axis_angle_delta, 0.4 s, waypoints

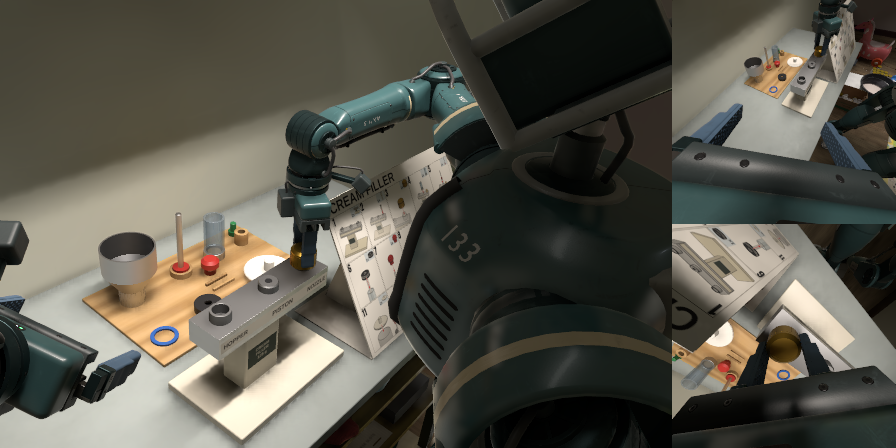R 298 -309 210, -1 0 -100, -39 92 0, 43. L 458 120 375, 1 -83 -56, -96 15 -24, 110. Base. Camera 209 496 761, 4 -85 -52, -99 -11 10

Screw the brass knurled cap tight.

right position: -0.1 0.0 0.0; rotation: 0.00 0.00 -1.00 35.7; gripper: 3.9
left position: 0.0 0.0 0.0
base: -0.1 0.0 0.0
